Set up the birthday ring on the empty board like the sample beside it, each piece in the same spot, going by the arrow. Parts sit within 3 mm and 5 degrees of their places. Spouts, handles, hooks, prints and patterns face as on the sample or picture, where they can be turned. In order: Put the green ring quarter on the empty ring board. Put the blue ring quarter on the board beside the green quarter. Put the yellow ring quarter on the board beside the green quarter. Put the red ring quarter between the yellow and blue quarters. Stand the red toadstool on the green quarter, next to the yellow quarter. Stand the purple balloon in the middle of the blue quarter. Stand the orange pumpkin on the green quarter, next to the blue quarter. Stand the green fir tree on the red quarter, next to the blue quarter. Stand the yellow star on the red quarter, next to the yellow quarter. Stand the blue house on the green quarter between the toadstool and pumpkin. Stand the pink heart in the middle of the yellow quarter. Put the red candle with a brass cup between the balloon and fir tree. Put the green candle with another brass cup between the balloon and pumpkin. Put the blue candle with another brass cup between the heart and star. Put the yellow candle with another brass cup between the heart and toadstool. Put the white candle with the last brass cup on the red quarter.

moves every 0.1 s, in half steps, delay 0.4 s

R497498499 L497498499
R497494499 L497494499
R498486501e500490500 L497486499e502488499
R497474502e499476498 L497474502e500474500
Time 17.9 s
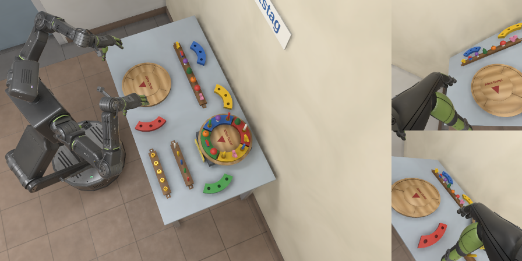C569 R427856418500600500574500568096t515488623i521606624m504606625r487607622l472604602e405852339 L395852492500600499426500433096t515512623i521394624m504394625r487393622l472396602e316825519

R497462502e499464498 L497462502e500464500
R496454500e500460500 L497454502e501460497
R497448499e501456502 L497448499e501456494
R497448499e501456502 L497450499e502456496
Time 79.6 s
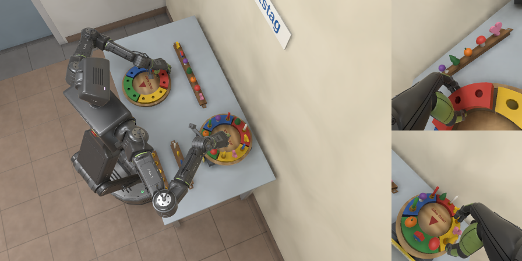C569 R531869376504600504583495555060t515509625i524584626m506584625r490540566l479539560e473810292 L456914498503600501409503458044t515483624i524425626m506424625r490457556l478458551e362854517

L497506499
L497506499
L497508499
L497508499
L497510499
L497510499
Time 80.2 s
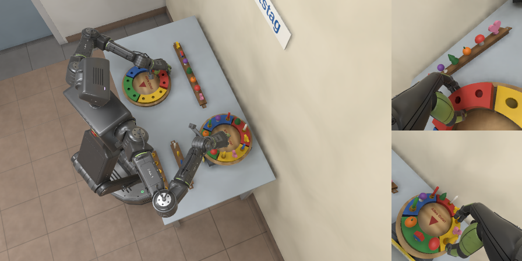C569 R531869376504600504583495555060t515509625i524584626m506584625r490540566l479539560e474810292 L456915498502600501409502459044t515483624i524425626m506424625r490457556l478458551e362854517

L497506499
hold
hold
Lt500491499i499504499m500504499
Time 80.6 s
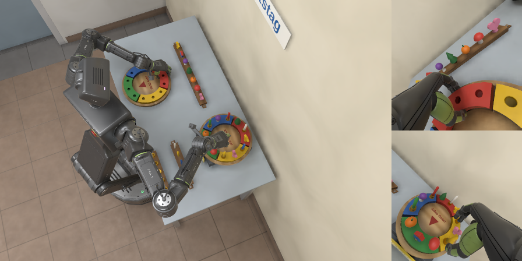C569 R531869376504600504583495555060t515509625i524584626m506584625r490540566l479539560e474810292 L456918498502600501409502459044t515483624i524425626m506424625r490457556l478458551e362855517

L498498501t500499500i500501500m500501500
L498496501t500502500i500498500m500498500
L498492501t500504500i500496500m500496500e502490503
L497484499t500507500i500491500m500491500r500501502l500501501
L497478499t500507500r500503503l501502503
L498472501t500504500i500495500m500495500r501503505l501502506
L500462500t500501500m500499500r500501506l501501504
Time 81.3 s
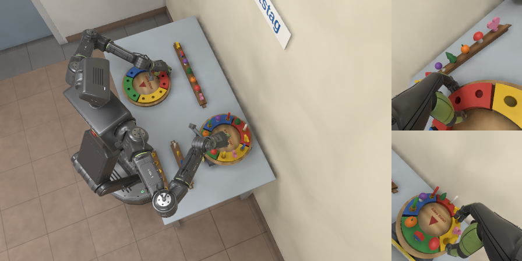C569 R531869375504600504583495555060t515509625i524584626m506584625r490540566l479539560e474810292 L456918498502600501409502459046t515485624i524424626m506424626r490457556l478458551e362856517

L505450497499502498500t500499500r500500505
L515440493499506498500r500501503l500500502
L537436484500518500500r500500502
L561436474500526500500r500500502
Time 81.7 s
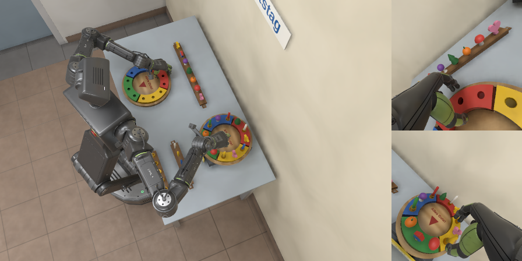C569 R531869376504600504583495555060t515509625i524584626m506584625r490540566l479539560e474810292 L456914498502600501409502459061t515492624i524416626m506415626r490460559l478460554e362853518

L577448469500532500500l500500502e573474504
L584462465501536497500e581476497
L586474464501536497500r500500501
L584482465501534497500l501501501
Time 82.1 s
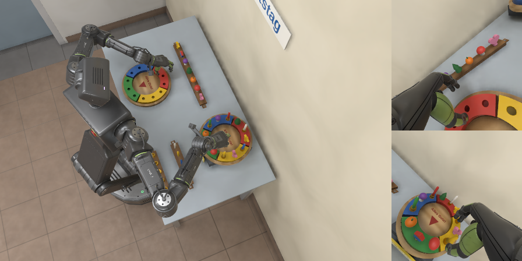C569 R531869376504600504583495555060t515509625i524584626m506584625r490540566l479539560e474810292 L460902496503600501406503465061t515491624i524415626m506415626r490460564l478460557e366849519

L584488465498536497500
L582496466498536497500
L583510467501536497500
L579526468501534497500
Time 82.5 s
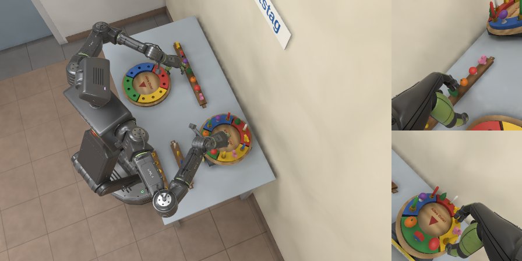C569 R531869376504600504583495555060t515509625i524584626m506584625r490540566l479539560e474810292 L479893488503600500401503490060t515491624i524415626m506415626r490460566l478460559e383844518

L560544475501526497500
L535560485501516497500
L515560493
L499550498e506522487
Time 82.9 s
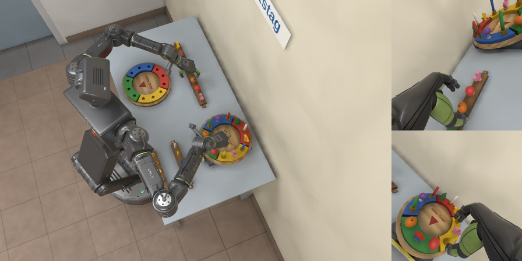C569 R531869376504600504583495555060t515509625i524584626m506584625r490540566l479539560e473810292 L498893480504600499402504517060t515491624i524415626m506415626r490460566l479461560e400844512

L496538500e502514492
L497530499
L498522501
L496516500
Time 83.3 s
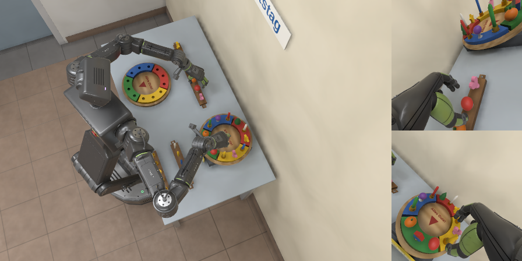C569 R531869375504600504583495555060t515509625i524584626m506584625r490540566l479539560e473810292 L508905476505600498405505531060t515491624i524415626m506415626r490460566l479461560e409850504

L496508500
hold
hold
hold
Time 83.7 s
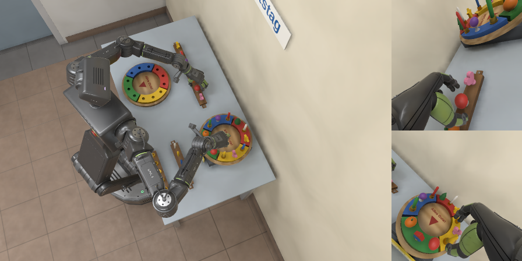C569 R531869375504600504583495555060t515509625i524584626m506584625r490540566l479539560e473810292 L507912476505600498405505530060t515491624i524415626m506415626r490460566l479461560e410853503

Lt500488500i500512500m500512500
hold
Lt500489500i500512500m500513500
Lt500490500i500506500m500506500
Lt500497500i500506500m500506500
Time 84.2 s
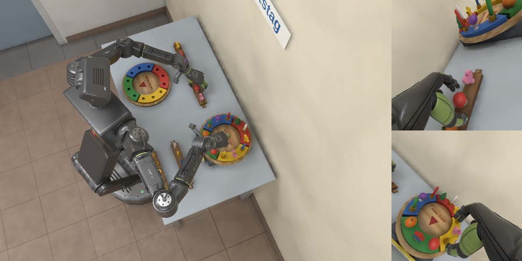C569 R531869375504600504583495555060t515509625i524584626m506584625r490540566l479539560e473810292 L507914476505600498405505530060t515491624i524416626m506416626r490460566l479461560e409854502

Lt500497500
Lt500498499i499503499m500503499r500500499
Lt501492498i499503499m500503498r500500497l500500498
L498494501t501491498m500503498l501500497
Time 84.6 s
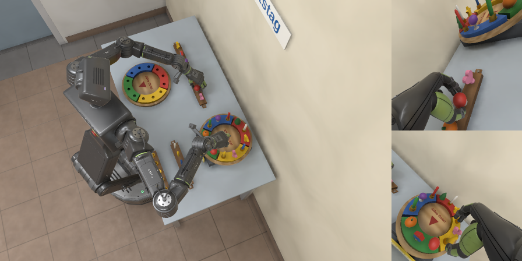C569 R531869376504600504583495555060t515509625i524584626m506584625r490540566l479539560e473810292 L507914476505600498405505530033t515477625i524429626m506429626r490460566l479461560e409854502

L497484499t501490498i500504499m500505499r500500497
L497472499t500491498i500505499m500505499r500500497l501500497
L497464499r500500497
L492456498500502500500r500500497l500500498
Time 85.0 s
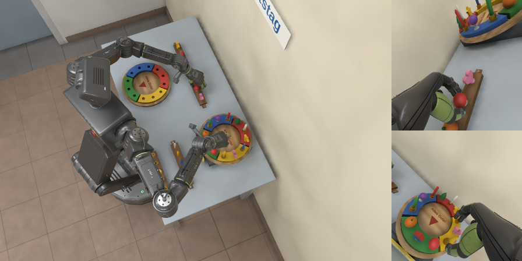C569 R531869376504600504583495555060t515509625i524584626m506584625r490540566l479539560e473810292 L507914476505600498405505530032t515477624i524431625m506431625r490460565l479461559e409854502

L482444497500506500500r500500497l500500498
L457438496500514500500
L424438491498522501500r500499497l500499498e446470543
L398446488498530501500e428474547
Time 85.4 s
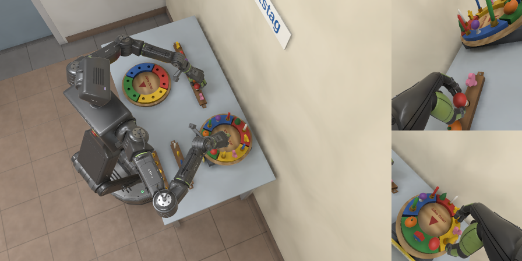C569 R531869376504600504583495555060t515509625i524584626m506584625r490540566l479539560e473810292 L507908476505600498405505530031t515477624i524431625m506431626r490460561l479461555e409851504

L380462485500536500500e416484543
L375474484500540500500r499499499l500499499e413490535
L372484483498540501500
L372490483498540501500
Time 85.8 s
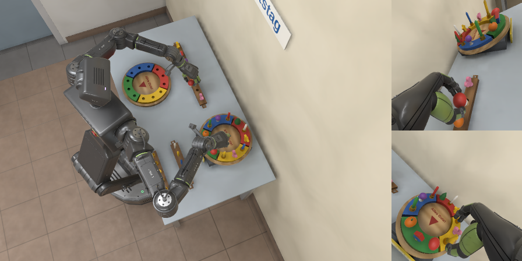C569 R531869376504600504583495555060t515509625i524584626m506584625r490540566l479539560e473810292 L496895475505600498409506542031t515477624i524431625m506431626r490460558l479460553e402846510

L374490482498540501500r500499499l500499499
L372492483499540503500
L372496483499540503500
L372502483498540501500r500498499
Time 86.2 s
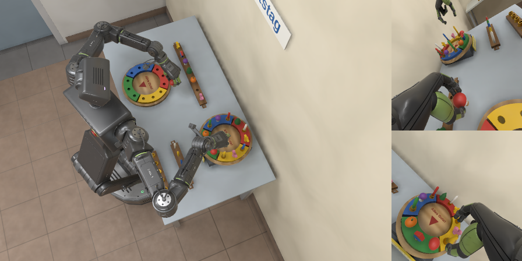C569 R531869376504600504583495555060t515509625i524584626m506584625r490540566l479539560e473810292 L469890472505600497425506566031t515477624i524431625m506431626r490459557l478459552e383843519

L375508484498540501500e414486494
L385520484499536503500
L404530486499530503500
L428538490498522501500
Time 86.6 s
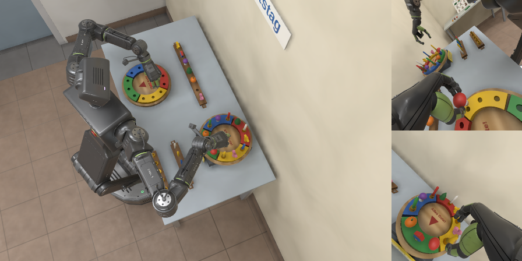C569 R531869376504600504583495555060t515509625i524584626m506584625r490540566l479539560e473810292 L442889468504600496447505585031t515477624i524431625m506431626r490458556l478458551e363842521

L455538495498514501500
L475538497498508501500
L488534500500504500500
L496528500
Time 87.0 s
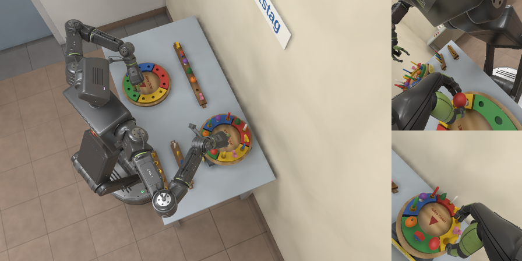C569 R531869375504600504583495555060t515509625i524584626m506584625r490540566l479539560e474810292 L419894466502600496469505595031t515477624i524431625m506431626r490457556l478458551e346840519

L497520499
L498512501
hold
L500500500
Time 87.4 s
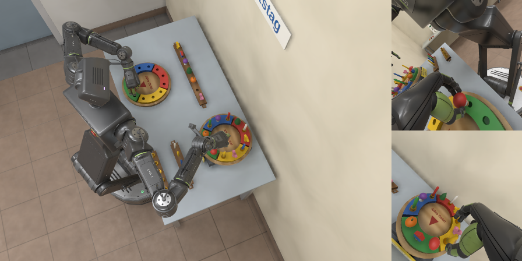C569 R531869375504600504583495555060t515509625i524584626m506584625r490540566l479539560e474810292 L415902465502600495475505597031t515477624i524431625m506431626r490457556l478458551e342842518

hold
hold
hold
L499500498498500501500
L501504497
